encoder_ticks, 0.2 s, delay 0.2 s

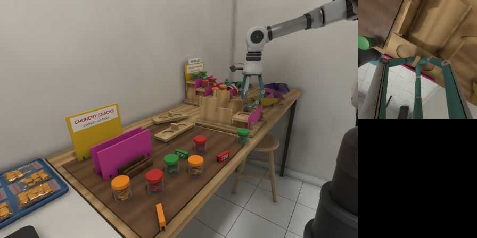R joints 59 87 -75 112 -96 73 -68, 373 -400 94, 1 4 -100, 5 -100 -4, 6, tips 0 -14 198, 5 5 197, -4 5 197. Torso joints 412. Base. Camera 73 414 370, 62 -70 -36, -76 -65 -6
2715,3036,1199,3317,953,2884,1277,6,0,-14,198,5,5,197,-4,5,197,412,0,0,2048

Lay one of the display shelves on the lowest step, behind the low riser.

2712,3035,1198,3315,951,2879,1277,10,0,-17,198,7,7,197,-7,7,197,412,0,0,2048
